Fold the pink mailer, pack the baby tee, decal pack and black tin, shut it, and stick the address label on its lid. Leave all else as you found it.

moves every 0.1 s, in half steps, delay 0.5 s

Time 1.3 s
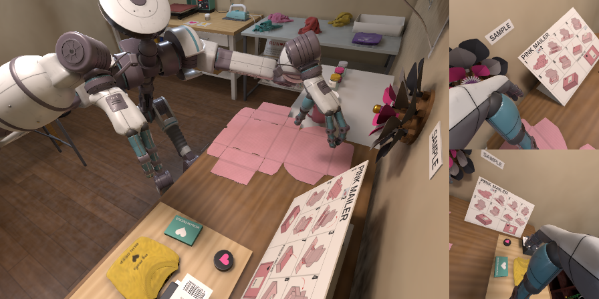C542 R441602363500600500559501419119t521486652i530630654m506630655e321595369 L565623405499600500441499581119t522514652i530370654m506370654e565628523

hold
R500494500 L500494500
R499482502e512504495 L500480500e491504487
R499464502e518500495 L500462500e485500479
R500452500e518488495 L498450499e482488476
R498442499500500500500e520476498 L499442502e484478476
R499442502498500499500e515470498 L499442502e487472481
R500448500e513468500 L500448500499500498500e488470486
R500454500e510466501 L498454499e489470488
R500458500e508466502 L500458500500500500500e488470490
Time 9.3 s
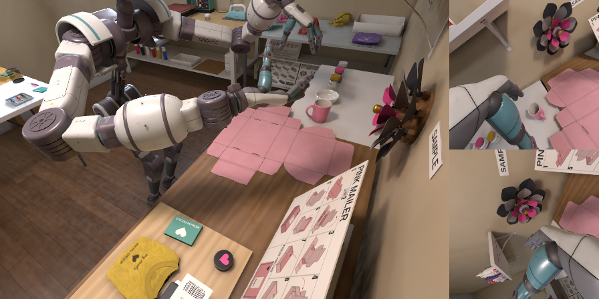C542 R542576414554448566578561484119t521486652i530630654m506630655e377597381 L571596514499600500412499547119t522514652i530370654m506370654e516615607

R517580526524536518500e534504510
R507584525521536519500e534502510
R498582527520536518500e536504513
R494578519537536517500e537508515
R501556502566532509500e535508515
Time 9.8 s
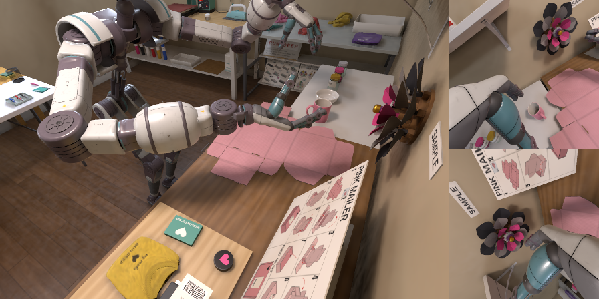C542 R555596409579446528560577479119t521486652i530630654m506630654e383601383 L571596514499600500412499547119t522514652i530370654m506370654e516615607

R512530489589528502500e530504511
R517514484599524496500e526502510
R516510490600522494500e522502509
R515510498599522496500e518506510
R513510506597522498500e520504510
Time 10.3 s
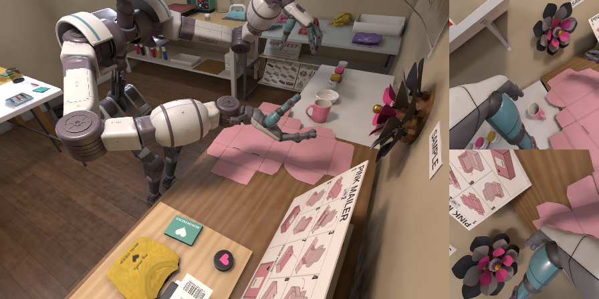C542 R555617412589457489542590485119t521486652i530630654m506630654e392604386 L571596514499600500412499547119t522514652i530370654m506370654e516615607

R512510508597522498500e519500508
R508510500596526502500e515500507
R503504489588526506500e511498503
R500496479581526508500e506490500
R496496480575524508500
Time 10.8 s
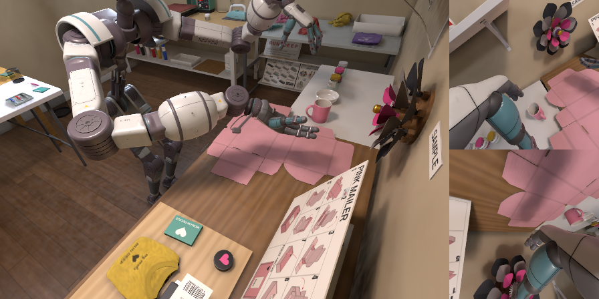C542 R559622408582481446547576545119t521486652i530630654m506630654e398606389 L571596514499600500412499547119t522514652i530370654m506370654e516615607

R496488486573522507500
R493484494570520509500
R494478500569520508500e504494501
R494474507567518508500e504490499
R495468509567516508500e504490499
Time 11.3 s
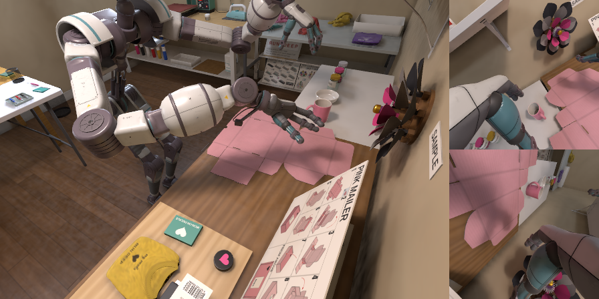C542 R559626406565540435563521575119t521486652i530630654m506630654e402606391 L571596514499600500412499547119t522514652i530370654m506370654e516615607

R493468508562514508500e504492499
R489476503550510513500
R476500497536500519500
R463524491520490525500
R454538486508484528500
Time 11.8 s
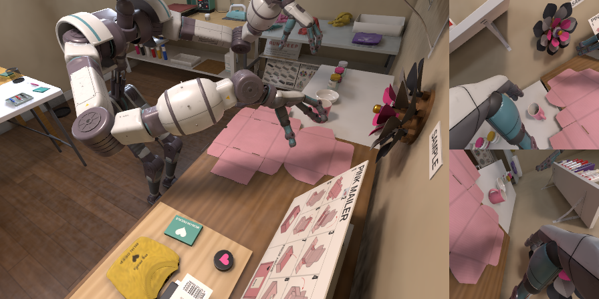C542 R557623407550577462576482562119t521486652i530630654m506630654e402604391 L571596514499600500412499547119t522514652i530370654m506370654e516615607

R452540488504478528500
R450534491505476526500
R452526494506474523500
R453520496505474518500
R457516497506476516500e502494501
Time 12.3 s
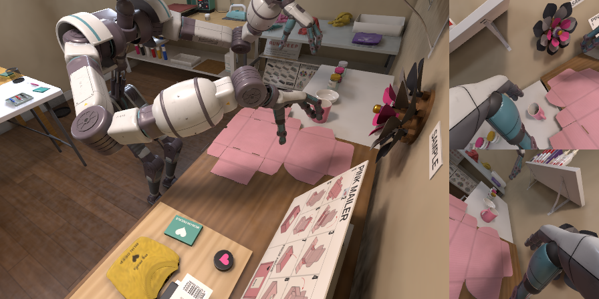C542 R550623408536593489581475553119t521486652i530630654m506630654e403603390 L571596514499600500412499547119t522514652i530370654m506370654e516615607

R461512499506478514500e504490499
R465506498507478512500e502492501
R467506498506480508500e502496499
R471504500507482506500
R475504499507486506500
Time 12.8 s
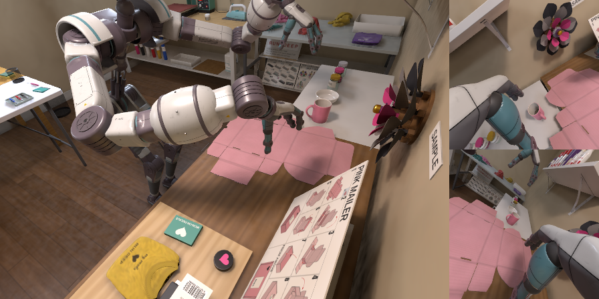C542 R539629407520598499573486567119t521486652i530630654m506630654e402603390 L571596514499600500412499547119t522514652i530370654m506370654e516615607

R479502500505488506500
R485500500503490503500
R489498501503492503500
R494500500
hold
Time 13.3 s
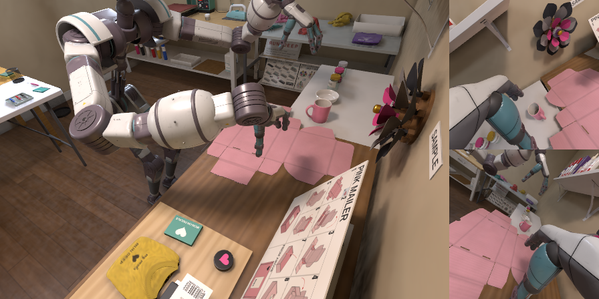C542 R528631407511599508560487579119t521486652i530630654m506630654e402602390 L571596514499600500412499547119t522514652i530370654m506370654e516615607

hold
Lm500501500
R500500500500498500500 Li498500500m500518500
Li495500500m500550485
Li493500499m502567457
